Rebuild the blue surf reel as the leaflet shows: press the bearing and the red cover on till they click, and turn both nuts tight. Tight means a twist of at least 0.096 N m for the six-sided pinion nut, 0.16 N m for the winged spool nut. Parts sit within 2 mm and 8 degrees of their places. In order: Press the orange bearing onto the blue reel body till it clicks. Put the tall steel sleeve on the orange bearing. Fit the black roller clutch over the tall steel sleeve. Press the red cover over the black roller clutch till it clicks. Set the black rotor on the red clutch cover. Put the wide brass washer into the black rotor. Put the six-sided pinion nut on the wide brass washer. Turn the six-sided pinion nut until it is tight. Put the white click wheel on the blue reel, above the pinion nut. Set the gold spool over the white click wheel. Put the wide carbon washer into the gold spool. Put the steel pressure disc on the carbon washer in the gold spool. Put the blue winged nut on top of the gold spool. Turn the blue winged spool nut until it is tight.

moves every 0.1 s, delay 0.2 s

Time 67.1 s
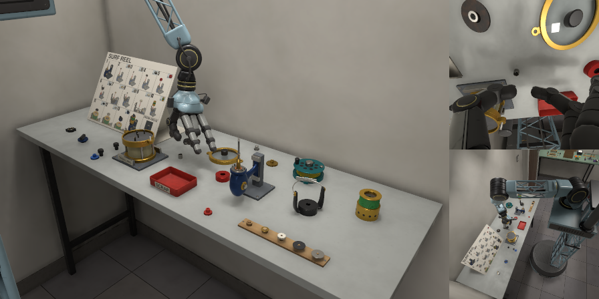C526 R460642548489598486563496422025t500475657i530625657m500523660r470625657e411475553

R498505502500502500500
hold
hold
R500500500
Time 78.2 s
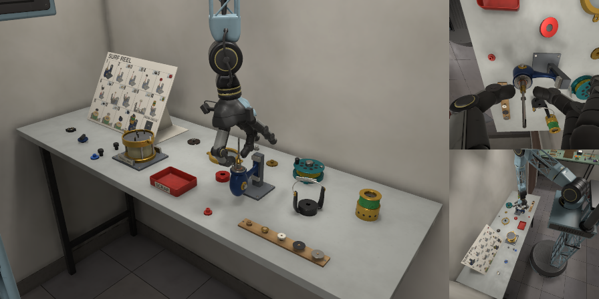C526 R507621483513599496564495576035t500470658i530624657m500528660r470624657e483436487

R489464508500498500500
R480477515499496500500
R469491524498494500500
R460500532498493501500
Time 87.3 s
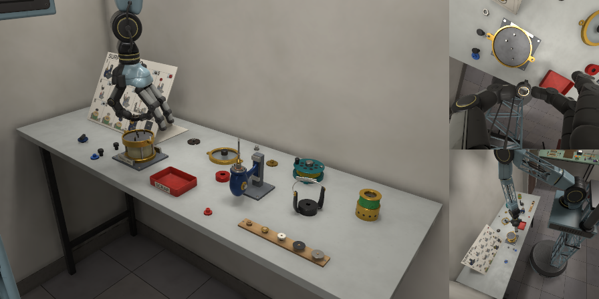C526 R437613524500600500590500456025t500474657i530600674m500522660r470600673e451429522

R558490461499539500500e539488453
R559490462499539500500e535489452
R559489463500539500500e528488455
R559489464500539499500e521489461
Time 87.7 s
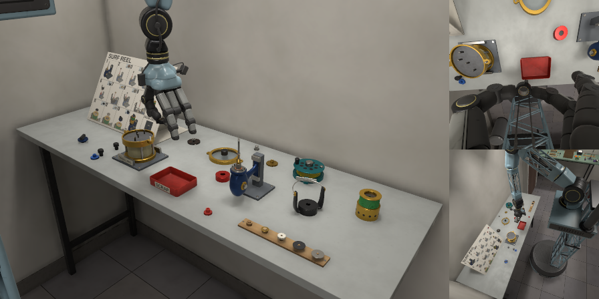C526 R461608508500600500553500415025t500474657i530600674m500522660r470600673e467424502

R560489466499538499500
R558490467499537500500
R554492471500534500500
R547494474500529499500
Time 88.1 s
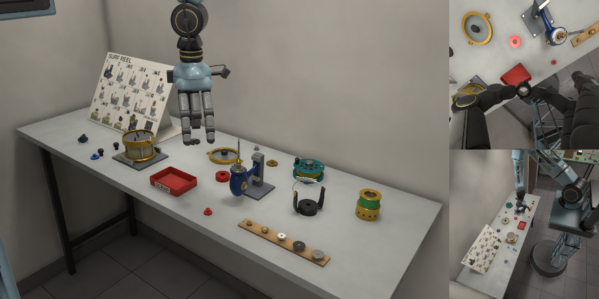C526 R485604494500600500501500400025t500474657i530600674m500522660r470600673e473420490

R540497479499524499500
R531499484499519499500
R523500489500514499500t500503500m500495498
R516500491500510499500
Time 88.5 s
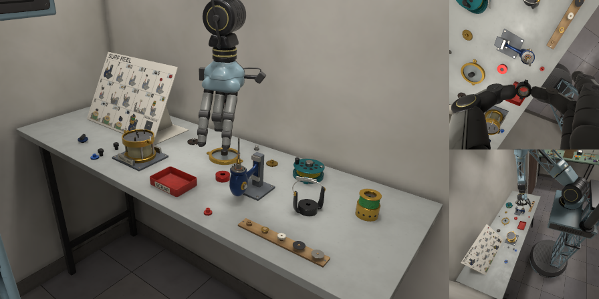C526 R502602485500600500465500406025t500474657i530600674m500522660r470600673e474421489

R510499494500506500500
R504499498
hold
R500500499
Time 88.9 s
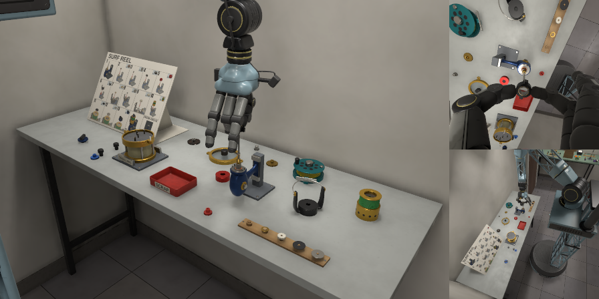C526 R507602483500600500456500410025t500474658i530600674m500522660r470600673e475423489

hold
hold
hold
R500508499500501500500
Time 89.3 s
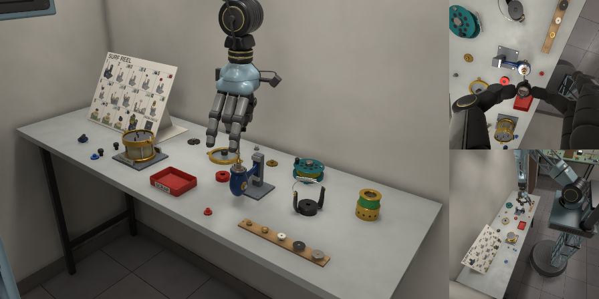C526 R507602482500600500456500410025t500474658i530600674m500522660r470600673e475423489

R500517499
R500526499500501500500
R500529500
R500530500
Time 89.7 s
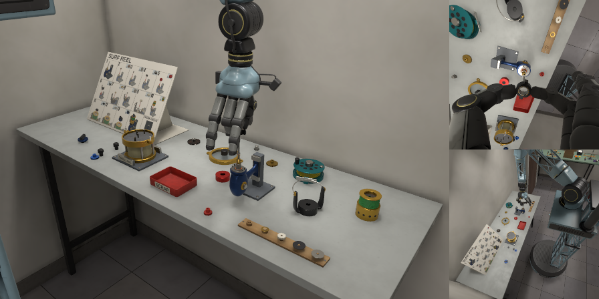C526 R507608482500600500455500411025t500474658i530600674m500522660r470600673e478427488

R499529500
R500527500
R499524500
R500517500
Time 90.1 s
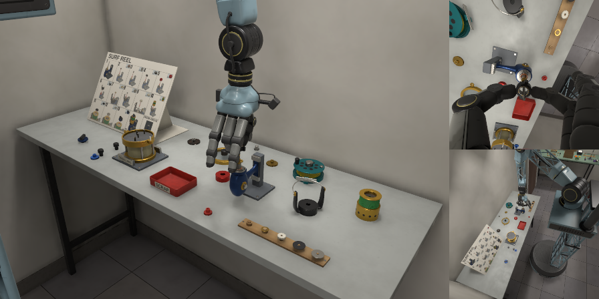C526 R507619482500600500455500411025t500474658i530600674m500522660r470600673e485438486

R500510500
hold
hold
hold
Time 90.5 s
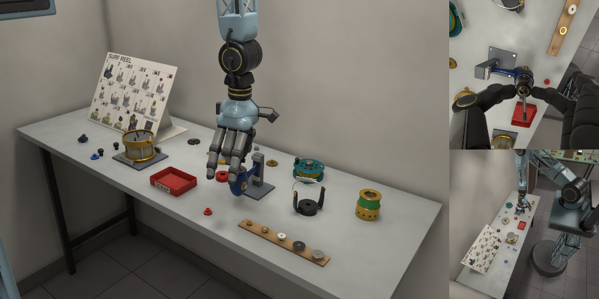C526 R507625482500600500455500411025t500474658i530600674m500522660r470600673e487442484

hold
hold
R499506500
R499511500
R499512500
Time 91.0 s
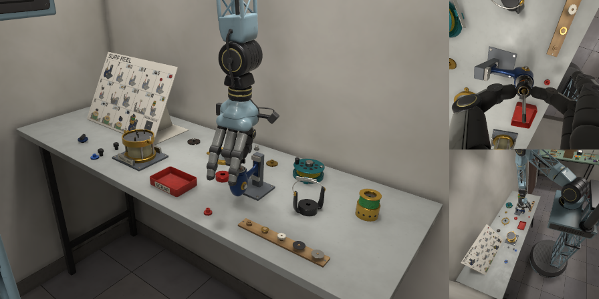C526 R507627482500600500455500411025t500474658i530600674m500522660r470600673e488443484

R501507500500499500500
R500504500500495500500
R500502500500492500500
R500502500500495500500
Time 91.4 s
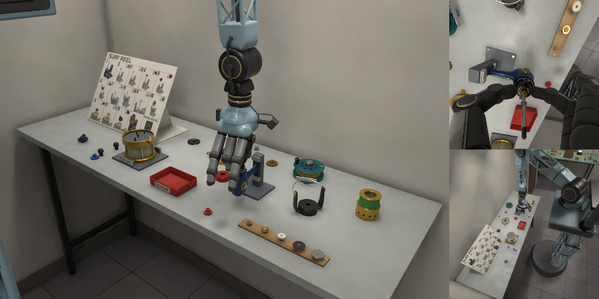C526 R507630482500600500459500409024t500474658i530600674m500522660r470600673e489446483

R500501499500502500500
R500501500500510500500
R500500500500515500500
hold
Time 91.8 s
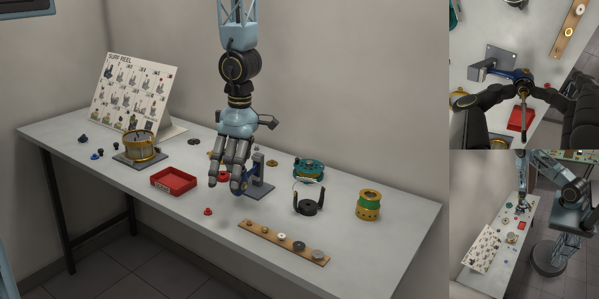C526 R507630482500600500454500411024t500474658i530600674m500522660r470600673e489447483

R500500500500501500500
R500501500500495500500
R500501500500493500500
hold
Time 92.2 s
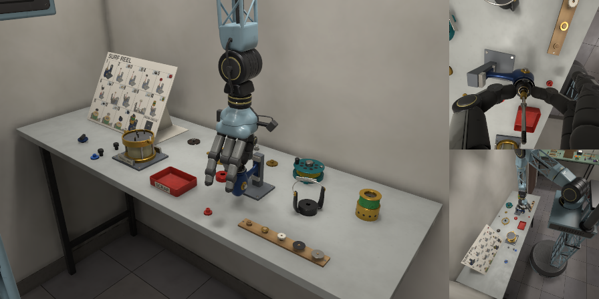C526 R507630482500600500452500412024t500474658i530600674m500522660r470600673e489447483

hold
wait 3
Rt500502499m500498499
Rt500501500m500499500
Rt500499500m500501500
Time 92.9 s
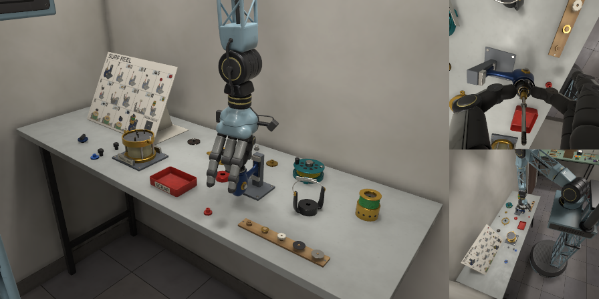C526 R507630482500600500455500411024t500474658i530600674m500522660r470600673e489447483

hold
Rt500498500m500501500
Rt500498500m500501500
Rt500494500i500502499m500505500r500502499
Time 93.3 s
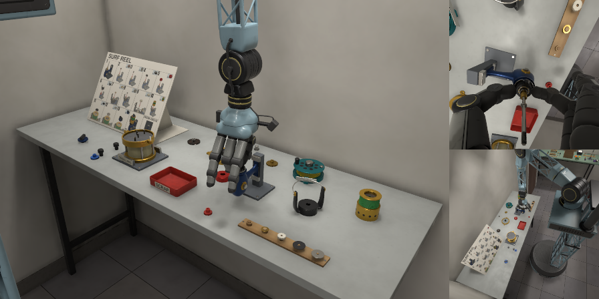C526 R507630482500600500455500411027t500473658i530600674m500524660r470600673e489447483

Rt500495500i500513493m500505500r500512493
Rt500497500i500518489r500518489
Ri500517488r500518488
Ri500512491r500513491
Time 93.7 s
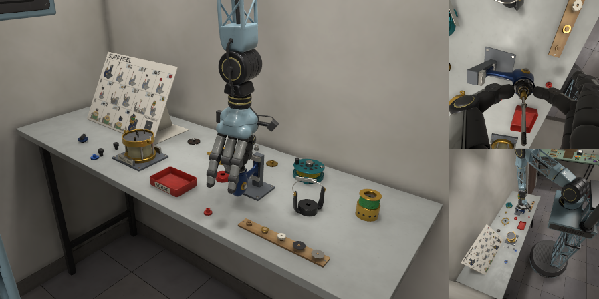C526 R507630482500600500455500411036t500469658i530611668m500528660r470610668e489447483

Ri500508494r500508494
hold
Ri500501498
Ri500502498r500501499
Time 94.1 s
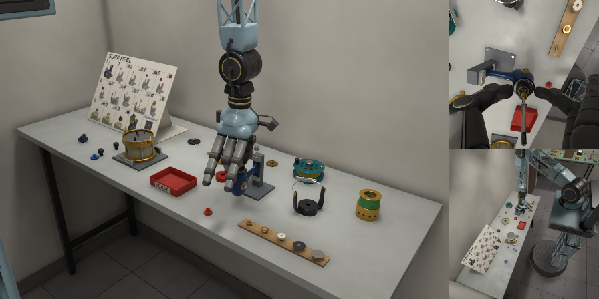C526 R507630482500600500455500411037t500468658i530623658m500529660r470624658e489447483

hold
Ri500503497
R499498500t500499500i500504496m500502500
R499492500t500495500i500504496m500505500
R500482500t500494501i500503497m500506501
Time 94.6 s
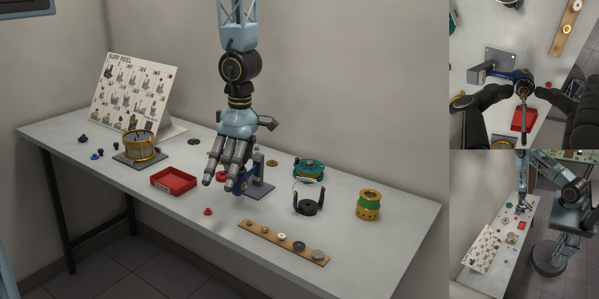C526 R507630482500600500455500411037t500468658i530621660m500529660r470623658e489447483

R500469500
R500459501500499500500r500502498
R500453501499498500500i500503497
R501453502499497500500
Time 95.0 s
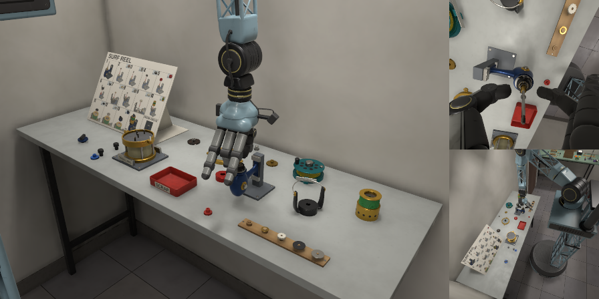C526 R507621482500600500455500411048t500463659i530620661m500535661r470623658e485437485

R503462506500491500500i500503497
R505475509500484501500i500503497
R508489514500474501500i500503497
R509497519499466500500i500503497
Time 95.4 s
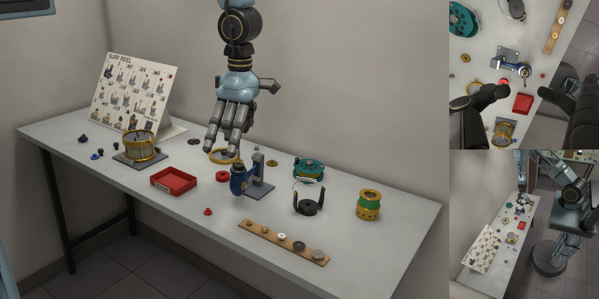C526 R508603484500600500466500406049t500463659i530618663m500535661r470623659e475424490

R508500523500458500500i500503497
R506501524500454500500
R504506523500452501500i500505496
R501513523500452500500
